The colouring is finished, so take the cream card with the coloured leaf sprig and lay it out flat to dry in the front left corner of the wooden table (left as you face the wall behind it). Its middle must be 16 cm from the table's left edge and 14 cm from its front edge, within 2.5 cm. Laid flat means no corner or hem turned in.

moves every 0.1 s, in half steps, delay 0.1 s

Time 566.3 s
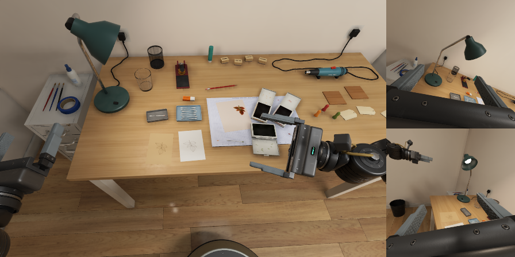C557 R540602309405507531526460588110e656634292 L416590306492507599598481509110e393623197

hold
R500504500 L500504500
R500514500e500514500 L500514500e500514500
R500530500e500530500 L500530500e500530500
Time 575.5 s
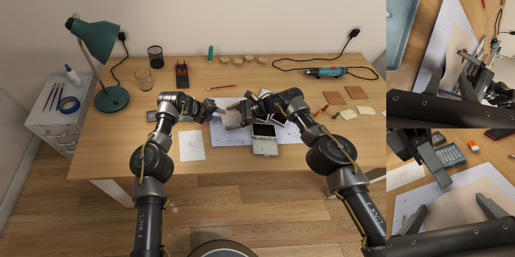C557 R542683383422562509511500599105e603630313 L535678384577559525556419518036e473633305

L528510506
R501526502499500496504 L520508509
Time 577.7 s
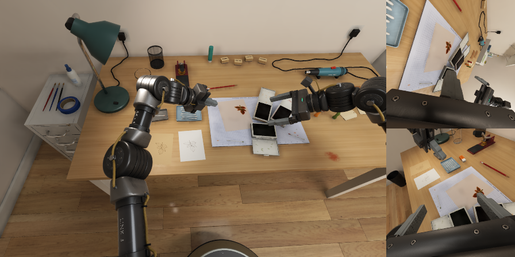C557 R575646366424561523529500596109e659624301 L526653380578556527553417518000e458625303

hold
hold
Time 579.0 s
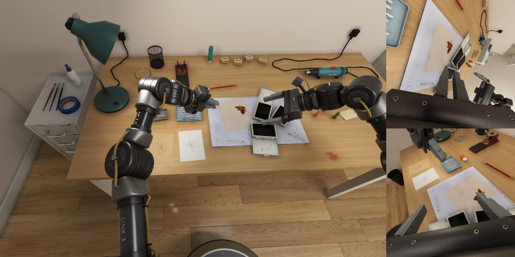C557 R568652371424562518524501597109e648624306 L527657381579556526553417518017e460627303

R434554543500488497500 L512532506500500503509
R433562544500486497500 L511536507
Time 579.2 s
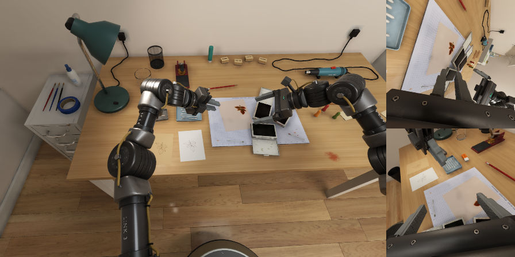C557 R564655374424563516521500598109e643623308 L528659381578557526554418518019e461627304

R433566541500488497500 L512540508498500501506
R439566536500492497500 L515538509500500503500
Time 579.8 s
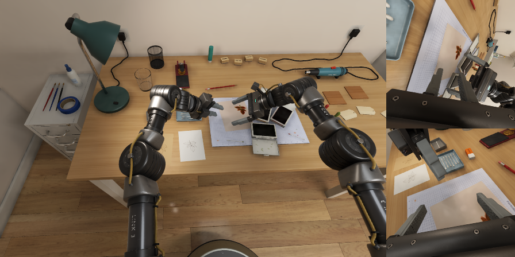C557 R546674384424564509512500599109e609623313 L532670383577558525556419518034e468630305

R493540503 L515530506498500501503
R500534500 L517524505
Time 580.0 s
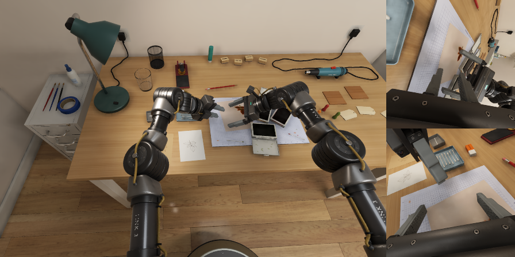C557 R544679384424564509512500599109e606626313 L533674384577559525556419518034e471631305

R500530500 L515522503
R500526500e492518499 L511518504e527502501
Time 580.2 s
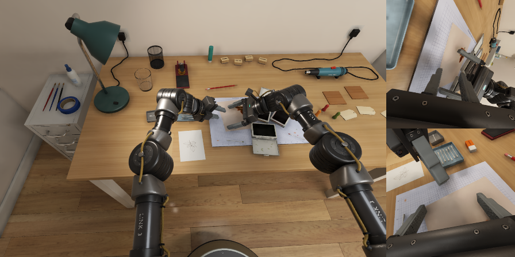C557 R544683384424564509512500599109e605629313 L536677385577559525556419518037e475631306

R502528499 L508514504e524502501
L505512503
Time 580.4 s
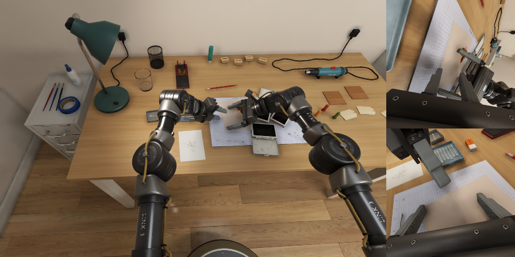C557 R544683384423564510513500599109e604630313 L536678385577559525556419518037e477631306

L501506504500500500500
R500528500
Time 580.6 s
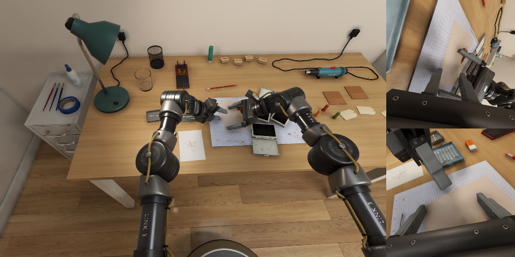C557 R544683384423563510512500599109e604630313 L537679385577559525556419518037e478632306

hold
L501504504
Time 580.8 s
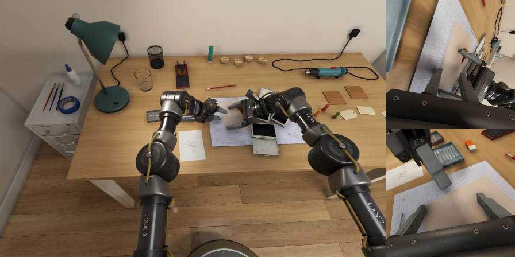C557 R544683384423563510512500599109e605630313 L537679385577559525556419518037e478632306

hold
hold
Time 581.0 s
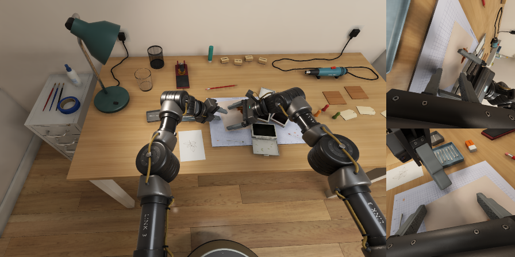C557 R544683384423563510512500599109e604630313 L537679385577559525556419518037e478632306

R500528500499500496492
hold
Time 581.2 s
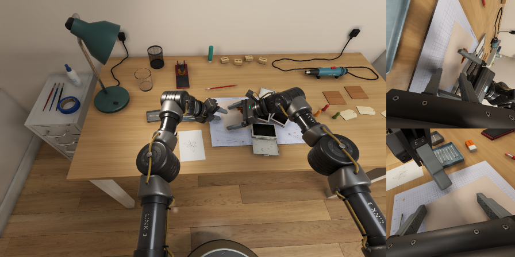C557 R544683384423563510512500599109e604630313 L537679385577559525556419518037e478632306

hold
hold
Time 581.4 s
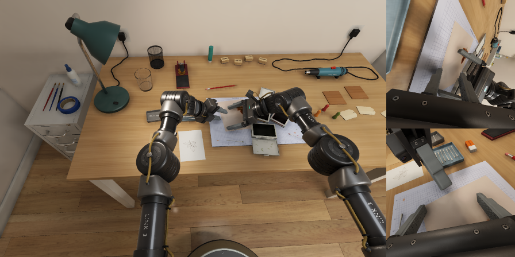C557 R544683384422562510512500599105e605630313 L537679385577559525556419518037e478632306

hold
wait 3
L508506504
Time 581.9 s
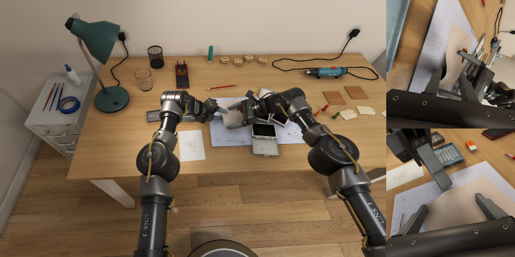C557 R544683384422562510512500599103e605630313 L537679385577559525556419518037e478632306

L517510505
L526510507
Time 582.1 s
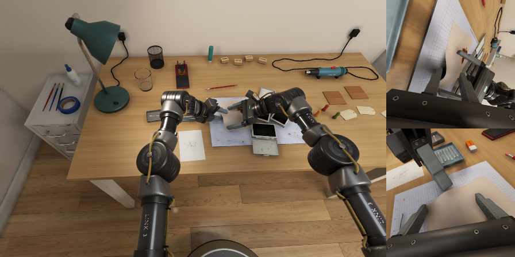C557 R544683384422562510512500599103e605630313 L538679385577559525556419518037e478632306

L527508511
L519504511
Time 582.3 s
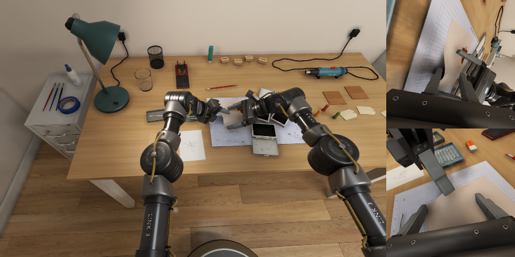C557 R544683384422562510512500599103e605630313 L540679385577559525556419518037e481632306

hold
hold
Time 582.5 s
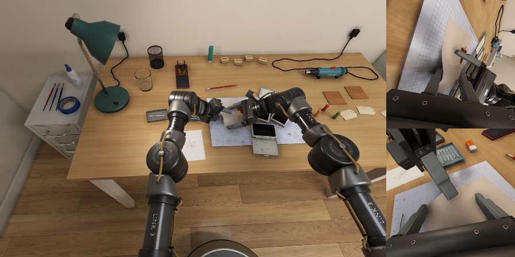C557 R544683384422562510512500599103e605630313 L542679386577559525556419518037e485630306

hold
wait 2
R501512502498500494507
